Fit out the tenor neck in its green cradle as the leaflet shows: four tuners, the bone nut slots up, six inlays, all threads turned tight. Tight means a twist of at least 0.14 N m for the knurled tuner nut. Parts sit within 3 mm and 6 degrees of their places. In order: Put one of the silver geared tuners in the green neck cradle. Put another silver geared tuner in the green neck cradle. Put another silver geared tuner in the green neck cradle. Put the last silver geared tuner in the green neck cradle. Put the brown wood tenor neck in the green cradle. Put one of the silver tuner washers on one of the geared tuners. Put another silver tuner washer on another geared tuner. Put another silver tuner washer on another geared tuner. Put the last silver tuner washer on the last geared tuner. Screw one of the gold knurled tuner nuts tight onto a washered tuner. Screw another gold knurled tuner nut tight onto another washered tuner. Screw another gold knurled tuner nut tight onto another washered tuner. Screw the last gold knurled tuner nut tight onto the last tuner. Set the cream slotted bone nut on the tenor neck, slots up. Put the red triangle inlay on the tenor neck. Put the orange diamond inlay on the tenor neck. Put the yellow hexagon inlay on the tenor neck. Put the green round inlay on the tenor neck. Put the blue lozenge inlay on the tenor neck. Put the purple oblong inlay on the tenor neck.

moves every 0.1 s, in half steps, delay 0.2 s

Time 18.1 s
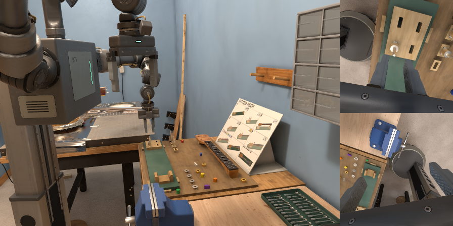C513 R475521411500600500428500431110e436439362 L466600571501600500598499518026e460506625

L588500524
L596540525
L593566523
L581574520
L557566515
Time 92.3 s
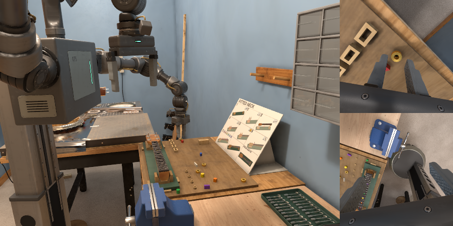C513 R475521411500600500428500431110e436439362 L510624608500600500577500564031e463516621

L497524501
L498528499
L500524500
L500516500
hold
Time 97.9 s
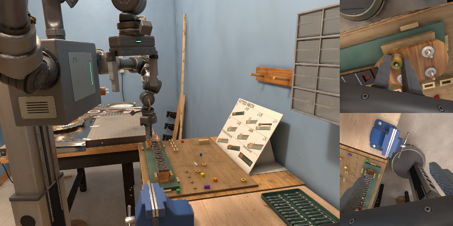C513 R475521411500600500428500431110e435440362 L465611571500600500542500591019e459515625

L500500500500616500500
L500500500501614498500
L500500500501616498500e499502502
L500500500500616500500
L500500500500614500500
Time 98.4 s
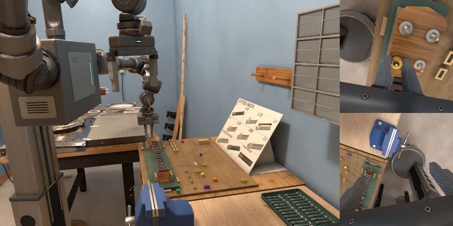C513 R475521411500600500428500431110e435440362 L465611571500600500598500521019e458516625

L500500500500612500500e499500502
L500500500500614500500
L500500500500614500500
L500500500500614500500e499500502
L500500500500614500500
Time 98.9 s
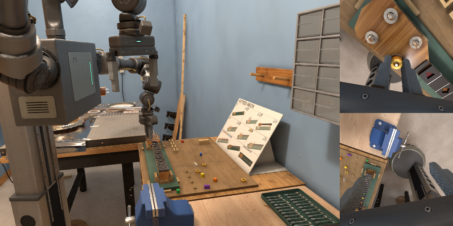C513 R475521411500600500428500431110e435440362 L464611571500600500559500419019e458516625

L500500500500616500500e502494501
L500500500500616500500
L500500500500616500500
L500500500500614500500
L500500500500614500500
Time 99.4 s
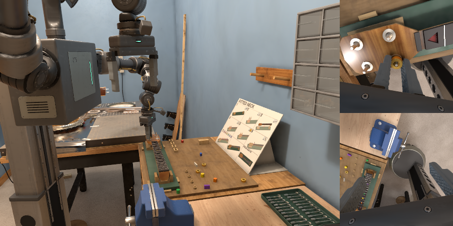C513 R475521411500600500428500431110e435440362 L464611571500600500459500409019e458516625

L500500500500616500500e500498500
L500500500500614500500
L500500500500616500500
L500500500500614500500
L500500500500616500500e501498498
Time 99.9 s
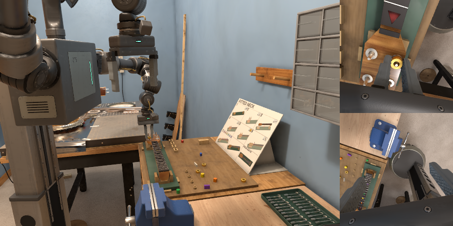C513 R475521411500600500428500431110e435440362 L465611571500600500401500489019e458516625

L500500500500616500500
L500500500500608500510
L500500500500570500507
hold
hold
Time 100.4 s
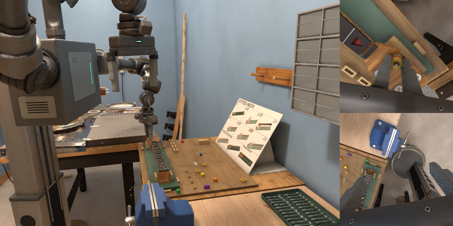C513 R475521411500600500428500431110e435440362 L465611571500600500437500578019e457517626

hold
hold
L500500500500454500500
L500500500500408500500e504496495
L500500500500386500500
L500500500500386500500
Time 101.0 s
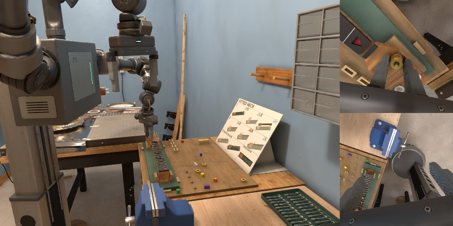C513 R475521411500600500428500431110e435440362 L465611571500600500431500573026e457517626

L500500500500384500500
L500500500500384500500e503496499
L500500500500386500500
L500498500500386500500
L498500499500384500500
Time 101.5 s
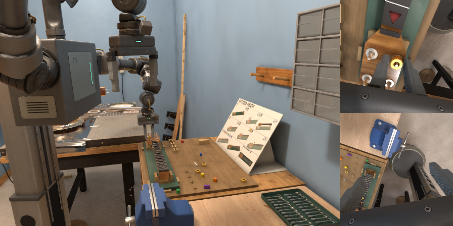C513 R475521411500600500428500431110e435440362 L465611571500600500405500468026e458516625

L500500500500384500500e503496499
L500500500500386500500
L500498500500386500500
L498498499500386500500
L500500500500386500500e503496499
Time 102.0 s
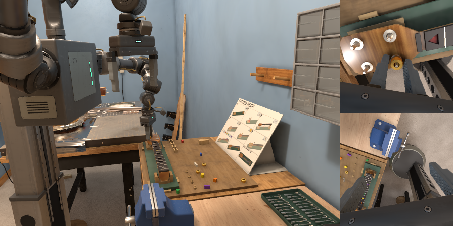C513 R475521411500600500428500431110e435440362 L465611571500600500481500402026e458516625

L500500500500386500500
L500500500500386500500
L500500500500384500500
L500500500500386500500e504494495
L500500500500386500500
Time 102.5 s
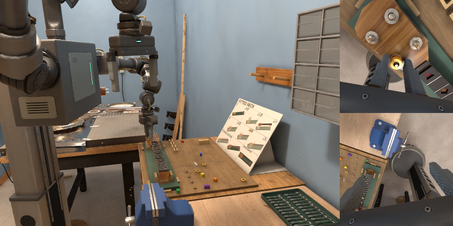C513 R475521411500600500428500431110e435440362 L465611571500600500568500427026e458516625

L500498500500384500500
L500500500500384500500
L500500500500386500500
L500500500500384500500e503498499
L498498499500384500500
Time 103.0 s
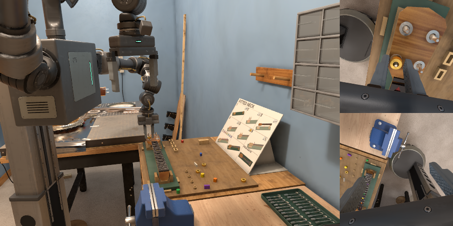C513 R475521411500600500428500431110e435440362 L465611571500600500595500532026e458515625

L499498497500386500500
L500500500500394500500e503496499
L500500500500434500500
L500500500500474500500
hold
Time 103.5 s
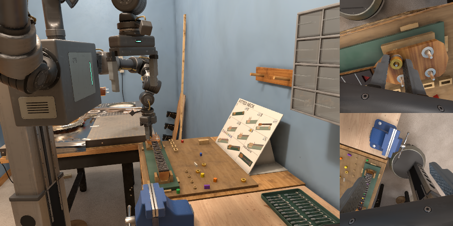C513 R475521411500600500428500431110e435440362 L465611571500600500525499597026e459515625

L500500500500500500474
hold
hold
hold
hold
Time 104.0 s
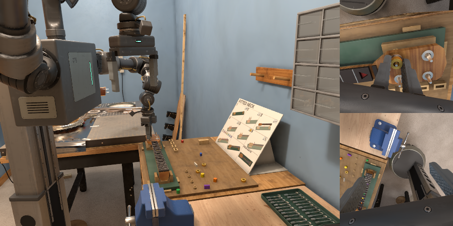C513 R475521411500600500428500431110e435440362 L465611571500600500520500598019e459515625

hold
L500500500500546500500
L500500500500594500500
L500500500500614500500
L500500500500614500500e499498502
L500500500500614500500
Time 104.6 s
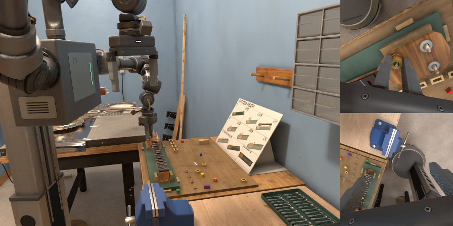C513 R475521411500600500428500431110e435440362 L465611571500600500559500580018e458515625

L500500500500616500500
L500500500500614500500e500498500
L500500500500614500500
L500500500500614500500
L500500500500614500500
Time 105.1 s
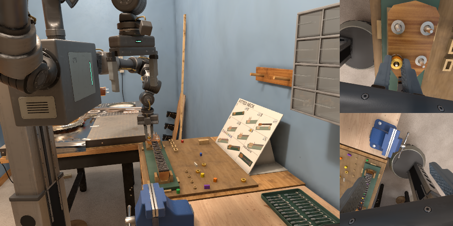C513 R475521411500600500428500431110e435440362 L465611571500600500599500489018e458515625

L500500500500616500500e502498496
L500500500500616500500
L500500500500616500500
L500500500501614498500
L500500500501614498500
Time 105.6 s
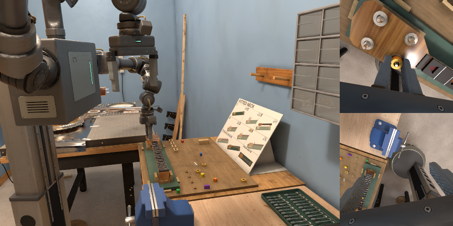C513 R475521411500600500428500431110e435439362 L465611571500600500549500413018e458515625

L500500500500614500500e502498501
L500500500500616500500
L500500500500616500500
L500500500500616500500e500500500
L500500500500614500500
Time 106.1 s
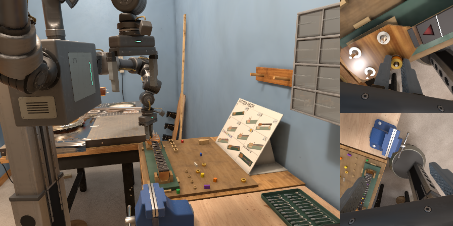C513 R475521411500600500427500431110e435440362 L464611571500600500441500419018e458516625

L500500500500614500500
L500500500500616500500e500502500
L500500500500614500500
L500500500500614500500e501498503
L500500500498614499500
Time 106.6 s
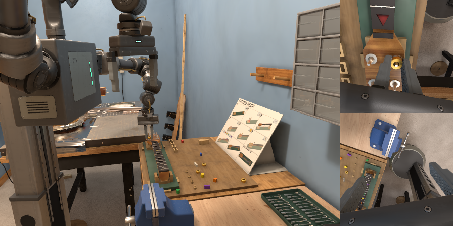C513 R475521411500600500428500431110e435440362 L464611571500600500400500501018e458517625

L500500500500606500510
L500500500500568500507
L500500500500528500500
hold
hold
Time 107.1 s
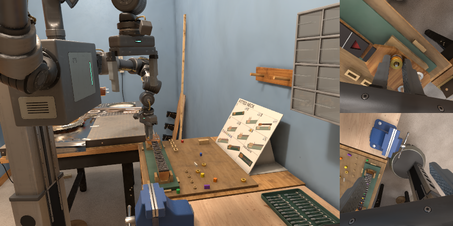C513 R475521411500600500428500431110e435440362 L465611571500600500440500580028e458517625

hold
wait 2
L500500500500454500500e503494499
L500500500500406500500
L500500500500386500500
L500500500500384500500
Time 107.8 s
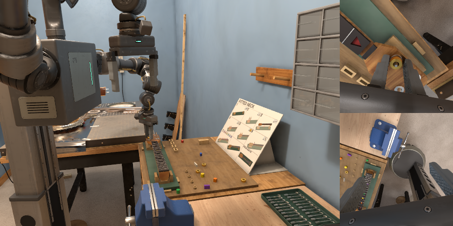C513 R475521411500600500428500431110e435440362 L464611571500600500425500566025e458517625

L500500500501384498500e502498501
L500500500501384498500
L500498500500386500500
L500500500500386500500e503496499
L500500500500386500500
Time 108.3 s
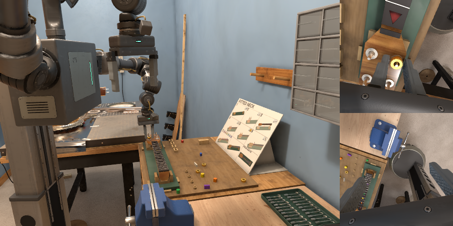C513 R475521411500600500428500431110e435440362 L465611571500600500405500468025e458517625

L500500500500386500500
L500500500500384500500
L500500500500384500500e504494497
L500500500500386500500
L500498500500386500500
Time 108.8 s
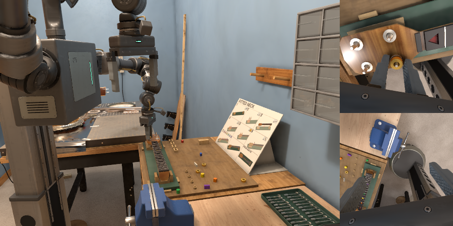C513 R475521411500600500428500431110e435440362 L465611571500600500481500402025e458517625

L498500499500384500500
L500500500500384500500
L500500500500386500500e503496499
L500500500500386500500
L500500500500384500500
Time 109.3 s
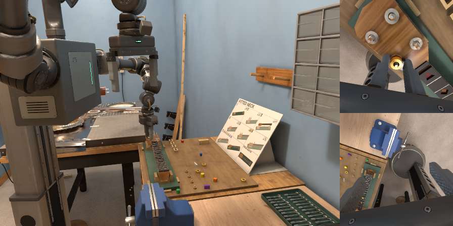C513 R475521411500600500428500431110e435440362 L465611571500600500576500434025e458516625

L500500500500386500500
L500500500500386500500e504494495
L498500499500386500500
L500498500500384500500
L500500500500386500500
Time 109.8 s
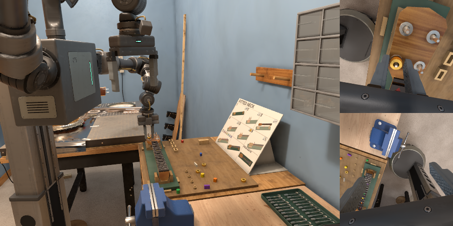C513 R475520411500600500428500431110e435440362 L465611571500600500595500533025e458516625

L500500500500386500500
L498500499500394500500e504496500
L498500499499432502500
L500500500499472502500
hold
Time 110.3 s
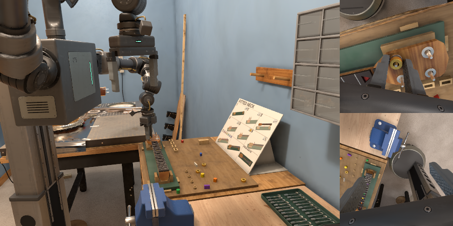C513 R475521411500600500427500431110e435440362 L464611571500600500525500597025e458515625

L500498500501500498475
hold
hold
hold
hold
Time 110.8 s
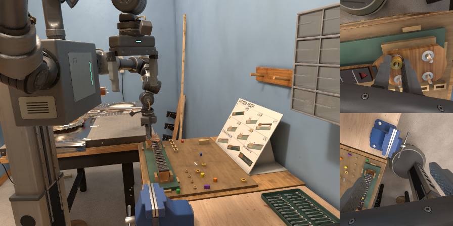C513 R475521411500600500428500431110e435440362 L464611571500600500520500598019e459515625

hold
L500500500500548500500
L500500500500594500500
L500500500500612500500
L500500500500614500500e500498500
L500500500500614500500
L500500500500614500500
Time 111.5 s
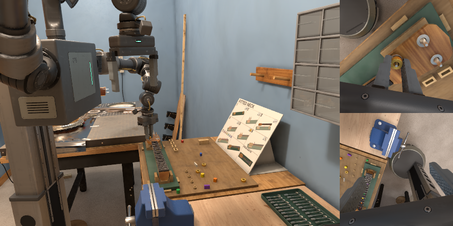C513 R475521411500600500428500431110e435440362 L465611571500600500574500567019e458516625

L500500500500614500500
L500500500500614500500e501498498
L500500500500616500500
L500500500502614501500
L500500500502614501500
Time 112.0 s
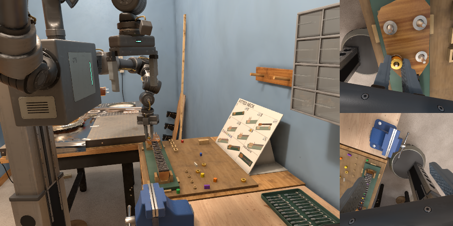C513 R475521411500600500428500431110e435440362 L465611571500600500595500469019e458516625

L500500500500614500500e501500498
L500500500500614500500
L500500500500614500500
L500500500500616500500e502496501
L499500502500616500500
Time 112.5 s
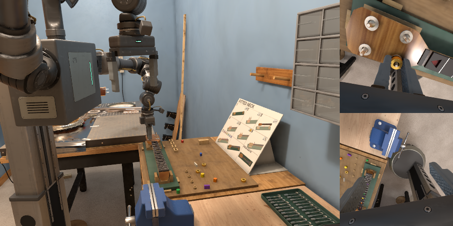C513 R475521411500600500428500431110e435440362 L465611571500600500521500402019e458516625

L500500500500614500500
L500500500500614500500
L500500500500616500500e502498501
L500500500500616500500
L500500500500614500500
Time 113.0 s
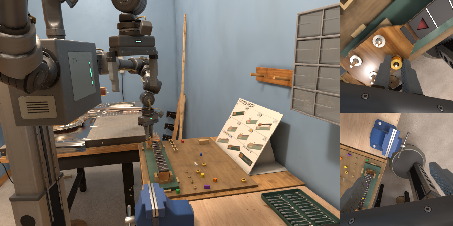C513 R475521411500600500428500431110e435440362 L465611571500600500426500433019e458516625

L500500500500614500500
L500500500500616500500e499502502
L500500500500616500500
L500500500500614500500e501498503
L500500500500608500510
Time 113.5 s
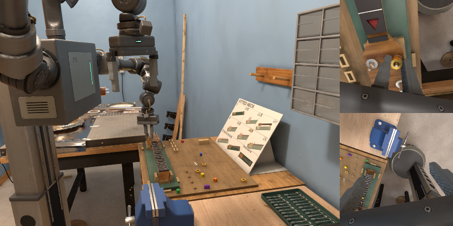C513 R475521411500600500428500431110e435440362 L465611571500600500402500522019e458517625

L500500500500568500507
hold
hold
hold
L500500500500500500500
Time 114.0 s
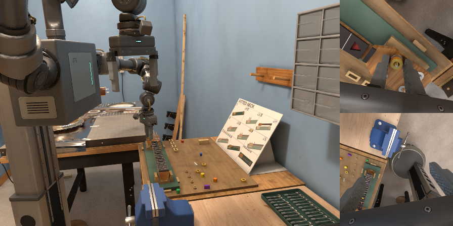C513 R475521411500600500428500431110e435440362 L465611571500600500441500580026e458517625

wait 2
L500500500500454500500
L500500500500406500500e500498500
L500500500500386500500
L500500500501386498500e502496501
L500500500501386498500
L500500500500386500500
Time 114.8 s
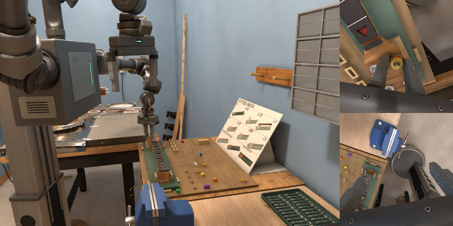C513 R475521411500600500428500431110e435440362 L465611571500600500408500539026e458517625

L498500499500384500500e502498501
L498498499500386500500
L500498500500386500500
L499500502500386500500e500496500
L500500500500386500500
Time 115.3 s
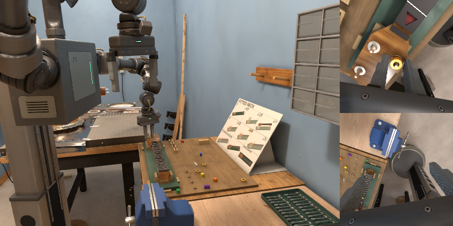C513 R475521411500600500428500431110e435440362 L465611571500600500420500440026e458516625

L500500500500386500500
L500500500500384500500
L500500500501384498500e504494500
L500498500500386500500
L500498500500386500500
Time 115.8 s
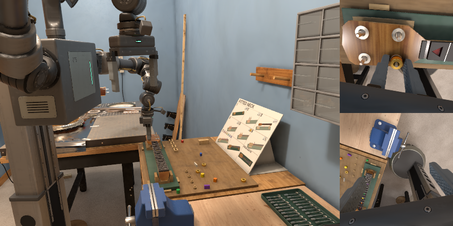C513 R475521411500600500428500431110e435440362 L465611571500600500512500401026e458516625

L500500500500386500500
L500500500500386500500
L500500500500386500500e504496495
L500500500500384500500
L501500498500386500500
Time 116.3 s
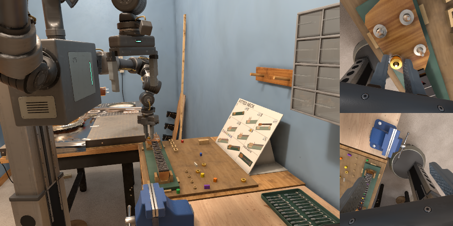C513 R475521411500600500428500431110e435440362 L465611571500600500592500460026e458516625

L498500499500386500500
L498500499500386500500e504494500
L500498500500384500500
L500498500500384500500
L500500500500394500500
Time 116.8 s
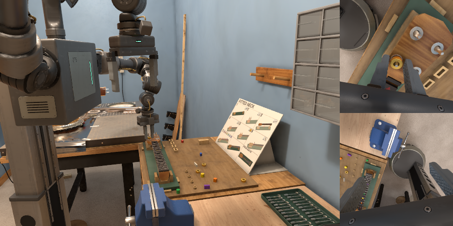C513 R475521411500600500428500431110e435440362 L465611571500600500580500560026e458515625

L500500500500434500500
L500500500500474500500
hold
L500500500500500500474
hold
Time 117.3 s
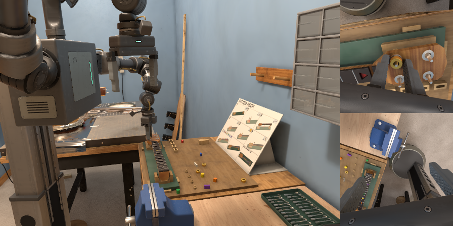C513 R475521411500600500428500431110e435440362 L465611571500600501520499598026e459515625

hold
hold
hold
hold
hold
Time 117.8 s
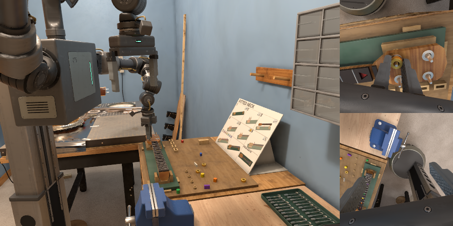C513 R475521411500600500428500431110e435440362 L465611571500600501520499598019e459515625

hold
L500500500500546500500
L500500500500594500500e500498500
L500500500500612500500
L500500500500614500500
L500500500500614500500
L500500500500616500500e500498500
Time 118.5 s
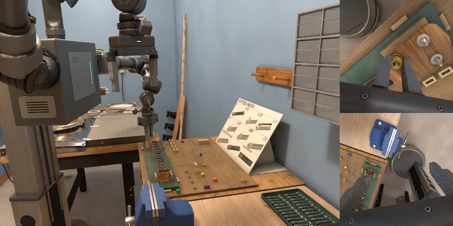C513 R475521411500600500428500431110e435439362 L465611571500600500574500567019e458515625

L500500500500614500500
L500500500500614500500
L500500500500614500500
L500500500500614500500e502500496
L500500500500616500500
